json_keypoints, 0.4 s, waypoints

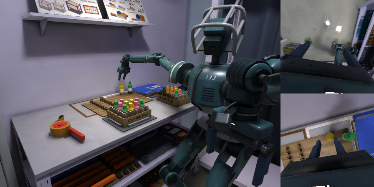R 208 -862 174, 10 -41 -91, -97 -24 0, 42. L 426 406 239, 0 0 -100, 0 -100 0, 110. Base. Camera 774 610 512, -44 -85 -29, -89 46 0
{"right": {"points": [196.2, -813.4, 283.2, 238.3, -855.0, 174.3, 178.2, -869.6, 174.2]}, "left": {"points": [426.0, 405.7, 359.4, 426.2, 340.7, 239.4, 426.0, 470.7, 239.4]}, "base": [0.0, 0.0, 0.000]}

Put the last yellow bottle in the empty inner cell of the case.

{"right": {"points": [187.7, -830.8, 272.6, 230.1, -873.1, 164.1, 170.1, -887.9, 164.1]}, "left": {"points": [426.0, 405.9, 359.3, 426.1, 340.9, 239.3, 426.0, 470.9, 239.3]}, "base": [0.1, 0.0, 0.001]}
